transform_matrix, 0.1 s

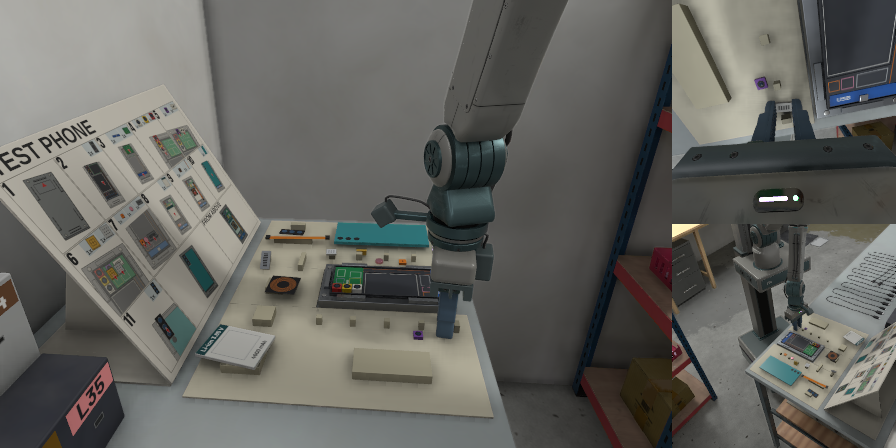R 461 -102 13, 0 0 -100, 18 -98 0, 19. Camera 391 393 390, 37 -82 -44, -91 -41 -1
matrix: 0.983 0.182 -0.001 0.461 0.182 -0.983 0.001 -0.102 -0.001 -0.001 -1.000 0.013; gripper: 0.019

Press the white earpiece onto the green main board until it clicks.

matrix: 0.984 0.181 0.000 0.461 0.181 -0.984 0.001 -0.102 0.000 -0.001 -1.000 0.022; gripper: 0.010
